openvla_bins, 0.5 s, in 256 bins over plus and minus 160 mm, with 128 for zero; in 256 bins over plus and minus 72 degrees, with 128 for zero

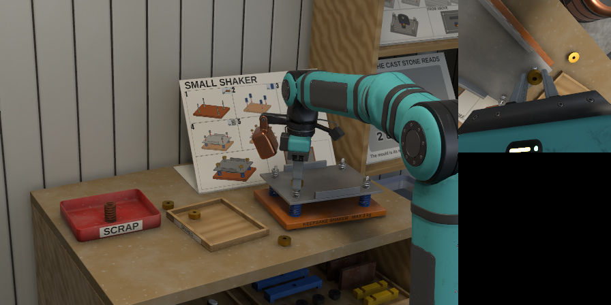R 159 67 1644, -3 93 36, -17 35 -92, 29. Camera 762, 3 -93 -36

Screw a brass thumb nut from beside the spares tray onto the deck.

128 128 128 125 224 165 0
